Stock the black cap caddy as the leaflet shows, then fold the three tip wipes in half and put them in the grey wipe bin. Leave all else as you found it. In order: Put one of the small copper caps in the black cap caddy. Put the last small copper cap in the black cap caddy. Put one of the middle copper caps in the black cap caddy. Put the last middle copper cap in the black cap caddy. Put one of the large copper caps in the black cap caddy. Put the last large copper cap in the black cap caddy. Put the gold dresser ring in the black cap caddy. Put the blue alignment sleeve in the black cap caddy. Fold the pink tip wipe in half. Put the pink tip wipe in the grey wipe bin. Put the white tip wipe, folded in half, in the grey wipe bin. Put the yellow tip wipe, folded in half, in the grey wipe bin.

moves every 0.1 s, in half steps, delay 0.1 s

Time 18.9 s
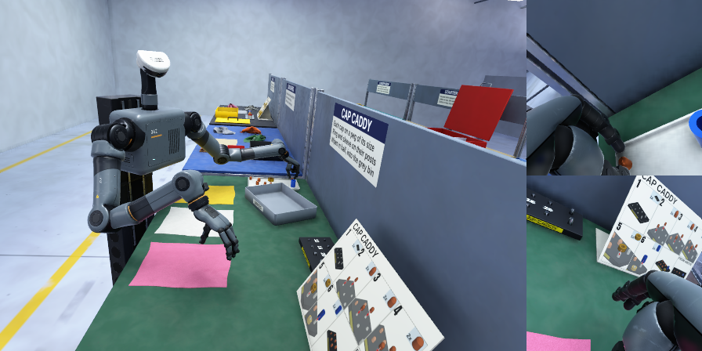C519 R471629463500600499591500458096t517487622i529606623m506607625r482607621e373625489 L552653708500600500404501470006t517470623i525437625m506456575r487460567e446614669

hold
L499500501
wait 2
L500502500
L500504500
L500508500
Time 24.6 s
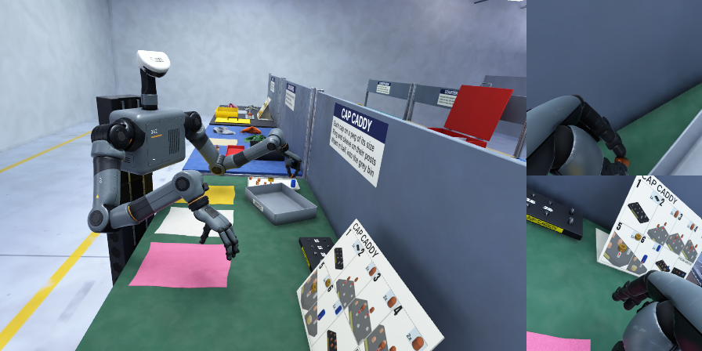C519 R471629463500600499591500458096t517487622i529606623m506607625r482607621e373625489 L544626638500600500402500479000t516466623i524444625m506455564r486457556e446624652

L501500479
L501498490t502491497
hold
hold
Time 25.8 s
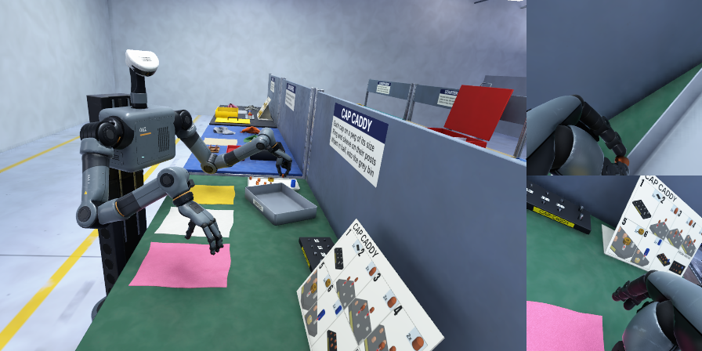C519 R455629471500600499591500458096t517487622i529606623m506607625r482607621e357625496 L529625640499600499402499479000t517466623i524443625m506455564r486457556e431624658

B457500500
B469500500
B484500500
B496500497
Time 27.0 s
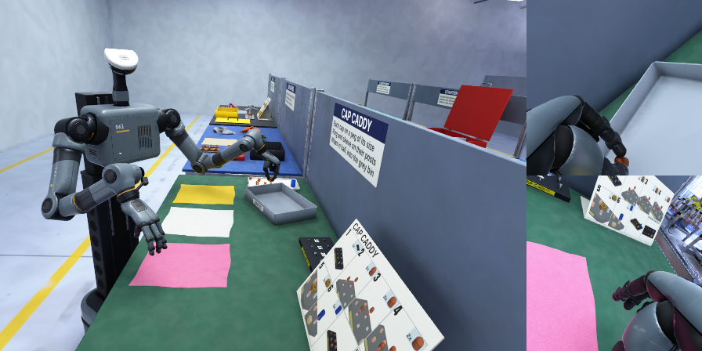C519 R413629463499600499582500443096t517487622i529606623m506607625r482607621e321625506 L516626617499600500400499497000t516466623i524443625m506455564r486457556e423624651

B500500427
L499498499 B500500423
B500500420
B500500420
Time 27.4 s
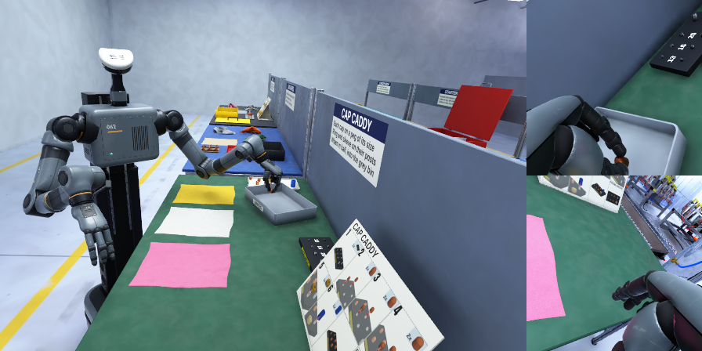C519 R381629450499600500567500426096t517487622i529606623m506607625r482607621e301625512 L515626577499600500402499519000t516466623i524443625m506455564r486457556e432624631

R499500501 B500500421
B500500423
B500500425
B500500430
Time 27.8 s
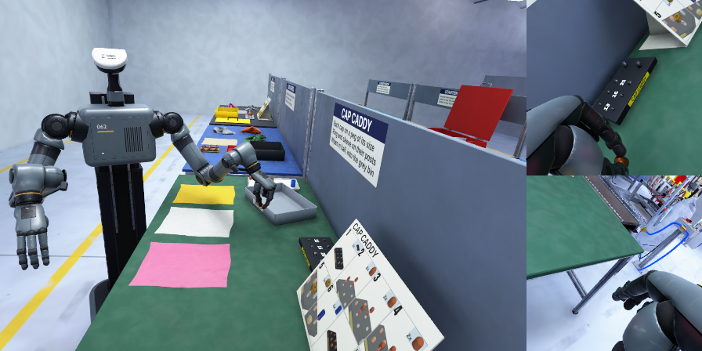C519 R343629444499600500548500412096t517487622i529606623m506607625r482607621e280625523 L504626535499600500409499542000t516466623i524443625m506455564r486457556e437624607

B500500436
B500500443
B500500450
L501500504 B500500459
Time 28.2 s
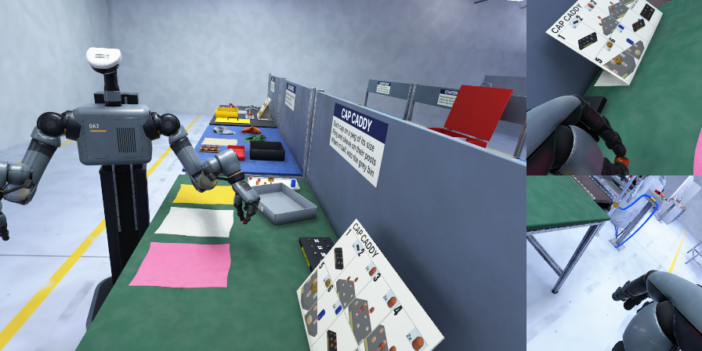C519 R311629446499600500529500404096t517487622i529606623m506607625r482607621e266625536 L487626502500600500419499559000t516466623i524443625m506455564r486457556e436624587

R503498500 B500500468
B500500478
R503500500 L501500501 B500500488
R503500500 L503500503 B501500498
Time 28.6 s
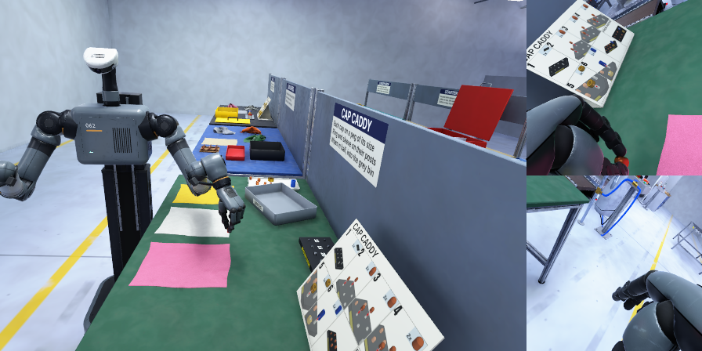C519 R296629449499600500519500402096t517487622i529606623m506607625r482607621e259625544 L476626488500600500426499567000t516466623i524443625m506455564r486457556e434624577

B507500509
B516501523
R504502496 L503502497 B524501537
B532502547
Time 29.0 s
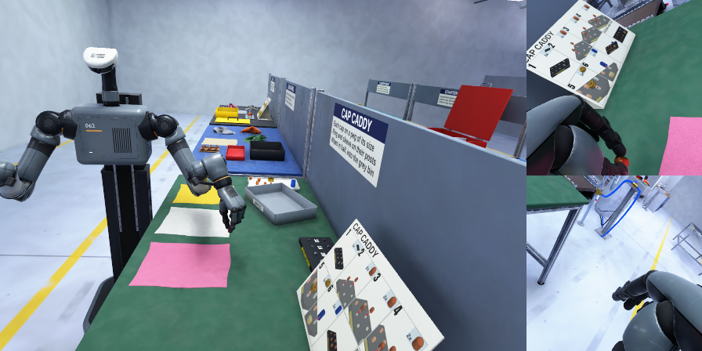C519 R300628446500600499521500402096t517487622i529606623m506607625r482607621e262625539 L479625489500600500424500565000t516466623i524443625m506455564r486457556e435624577

R504502496 L504504499 B540502555
B545503562
R504500499 B549503568
L503500500 B552504572
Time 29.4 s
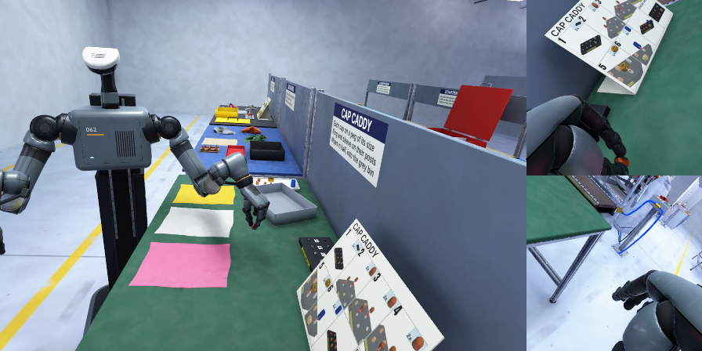C519 R331629425500600500537500407096t517487622i529606623m506607625r482607621e278625511 L501625498500600500414500552000t516466623i524443625m506455564r486457556e442624577

R503500500 B554504573
B553504573
L501502501 B550503569
B546503564
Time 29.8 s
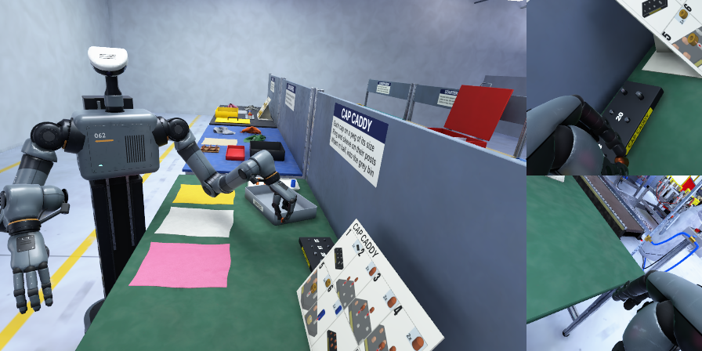C519 R379629405499600500557500418096t517487622i529606623m506607625r482607621e307625477 L528626515499600500405499531000t516466623i524443625m506455564r486457556e452624579

L497498503 B542503557
B536502548
B527501536
R494498500 L497498500 B519501524
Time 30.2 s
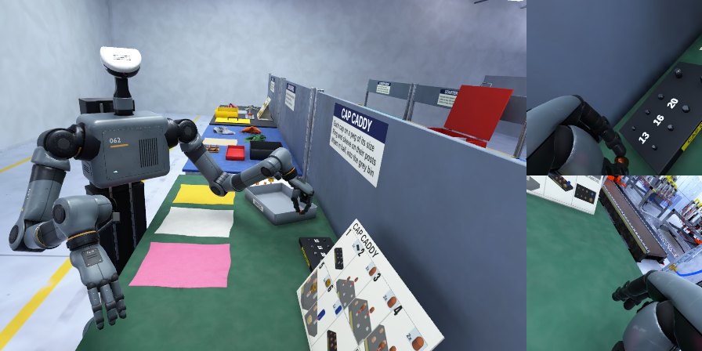C519 R419629398499600500571500430096t517487622i529606623m506607625r482607621e335625455 L545626533499600500401499513000t516466623i524443625m506455564r486457556e459624582

L494494500 B510501514
R492496503 L494494497
hold
hold
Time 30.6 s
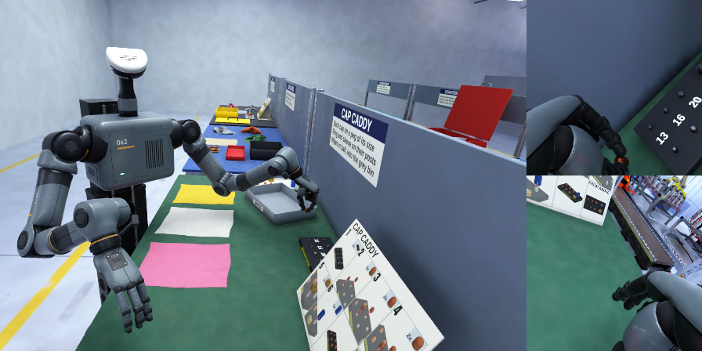C519 R430629397499600500574500433096t517487622i529606623m506607625r482607621e343625450 L550626537499600500400499509000t516466623i524443625m506455564r486457556e461624583

hold
hold
L506502497 B500500500
L510500496
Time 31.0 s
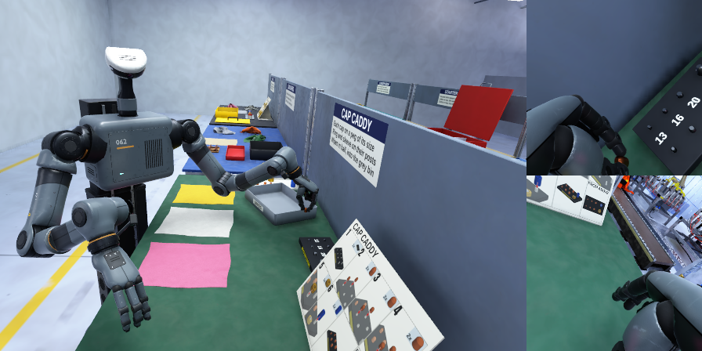C519 R429629397499600500574500433096t517487622i529606623m506607625r482607621e343625450 L549626537499600500400499509000t516466623i524443625m506455564r486457556e461624583

L520502491500500503500
L530508484501500504500
L538514482501502504500
L541516482501502504500
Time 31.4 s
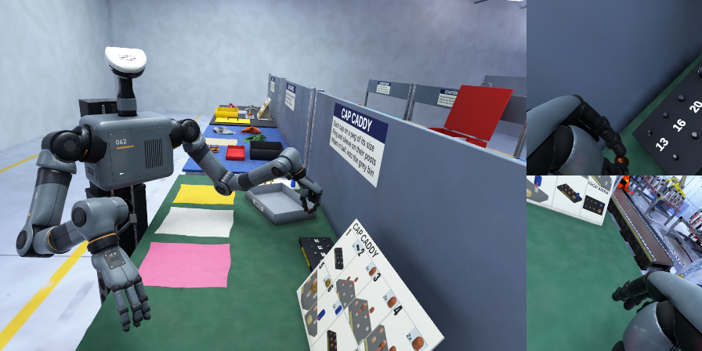C519 R429629397500600499574500433096t517487622i529606623m506607625r482607621e343625451 L553627535497600500400497509000t516466623i524443625m506455564r486457556e464622580

L540520480503500506500t502490497
L537524480503500506500t502488496i499510496
L535528479501502504500t503486495i499512495
L531532480501502504500t504485495i499514495
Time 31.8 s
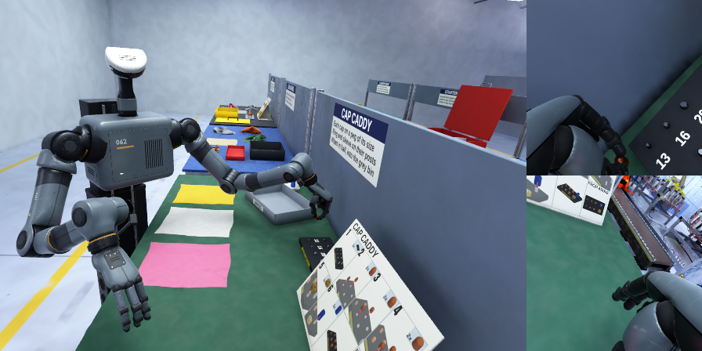C519 R429629397500600499574500433096t517487622i529606623m506607625r482607621e343625451 L562631531493600502401492510000t516465623i524443625m506455564r486457556e471617575

L527536482501500504500t504483494i499516493
L523538483501500501500t504482493i498518492
L516536484
L508532489500500500500
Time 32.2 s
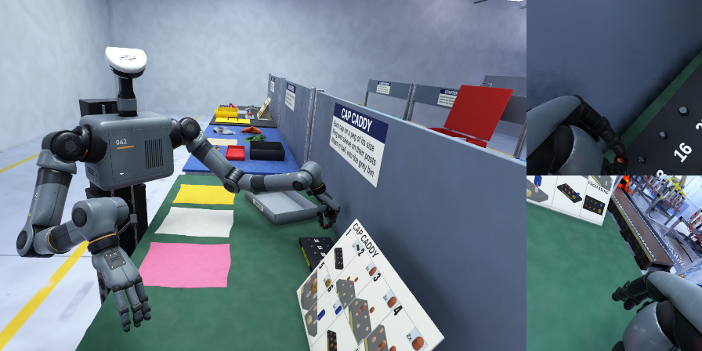C519 R429629397499600500574500433096t517487622i529606623m506607625r482607621e343625451 L569639526489599504401489510000t515464623i524444625m506455564r486457556e474614570

L506524494t506485495i499514494
L503516497t505491498i499509497
Lt505493498i499507497
hold
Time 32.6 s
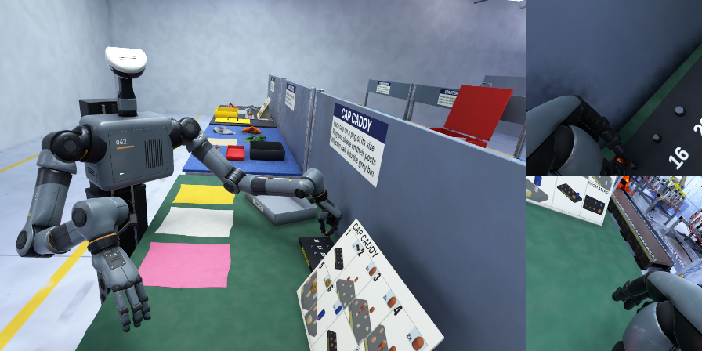C519 R429629397499600500574500433096t517487622i529606623m506607625r482607621e343625451 L570645525489599504401488510000t515464623i524444625m506455564r486457556e474614568

hold
L499504499499500499500
L499510499499502496500
L499512499
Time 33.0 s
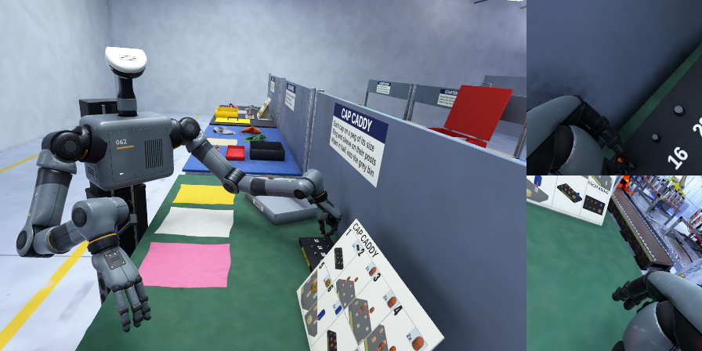C519 R429629397499600500574500433096t517487622i529606623m506607625r482607621e343625451 L570645525489599504401489510000t517465623i524443625m506455564r486457556e474614568

L496512499500500497500
L497508500
L500506500499500499500
L500508500
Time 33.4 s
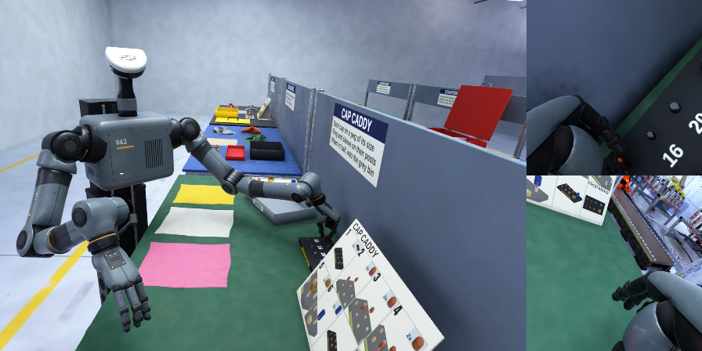C519 R429629397499600500574500433096t517487622i529606623m506607625r482607621e343625451 L570648524492600503401491511000t517465623i524443625m506455564r486457556e472616569

L499510501
L500510500
L500512500
L500508500
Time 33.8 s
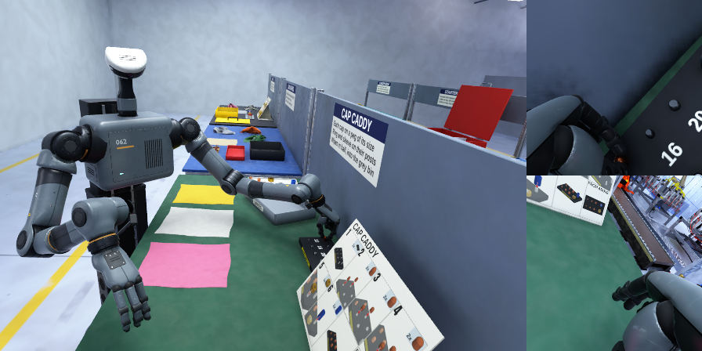C519 R429629397499600500574500433096t517487622i529606623m506607625r482607621e343625451 L570650524492600503401492511000t517465623i524443625m506455564r486457556e472616569

L500506500t502490497i499508497
Lt502488497i499510497
Lt503486496i499512496
Lt503485495i499514495
Lt504483494i499516493
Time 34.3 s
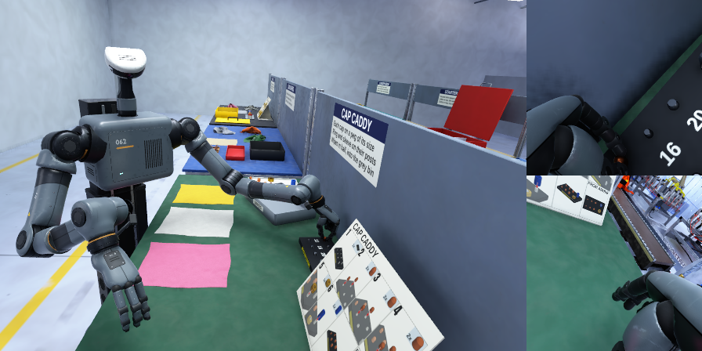C519 R429629397500600500574500433096t517487622i529606623m506607625r482607621e343625451 L570650524492600503401492511000t516465623i524444625m506455564r486457556e472616569

Lt504481493i499517492
L501508501
L501510501
Li499516493
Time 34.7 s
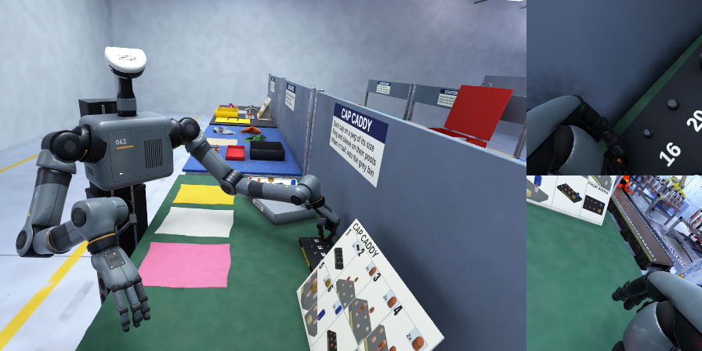C519 R429629397500600500574500433096t517487622i529606623m506607625r482607621e343625451 L570650524492600503401492511000t516465623i524445624m506455564r486457556e472616569

hold
L501512501
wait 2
L501506501
L501502501
L501498501
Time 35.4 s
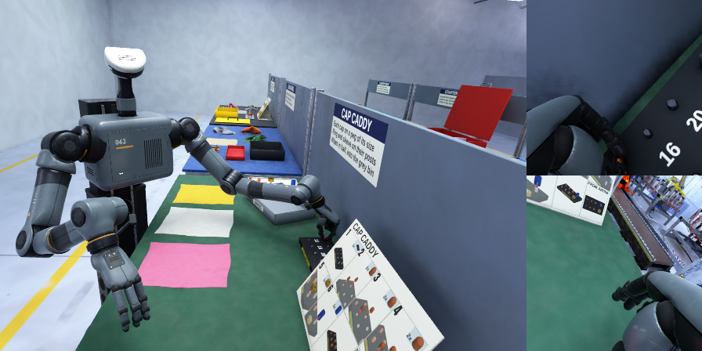C519 R429629397500600500574500433096t517487622i529606623m506607625r482607621e343625451 L569650524492600503401492511000t516465623i524445624m506455564r486457556e472616569

L501496501
L500496500
L500496500t505487496i499511496
Lt505492498i499506498
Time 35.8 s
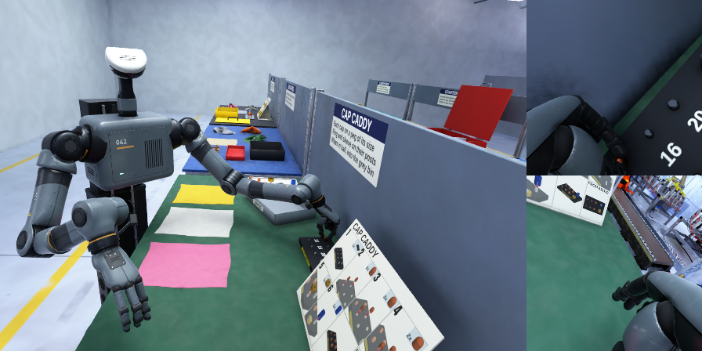C519 R429629397499600500574500433096t517487622i529606623m506607625r482607621e343625450 L570650524492600503401492511000t515464623i524445624m506455564r486457556e472616569

hold
L500500500
L500504500
L500508500
